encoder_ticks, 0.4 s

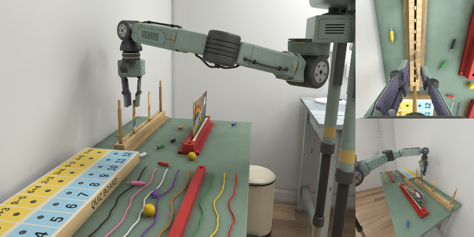R joints -47 102 85 76 -101 -97 60, 817 83 914, 0 0 -100, -100 0 0, 23. Torso joints 610. Base. Camera 395 1236 1145, 21 -95 -23, -98 -22 0
1513,3212,3021,2913,897,943,2726,23,610,0,0,2048

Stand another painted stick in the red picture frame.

1512,3220,3029,2913,888,950,2728,0,610,0,0,2048
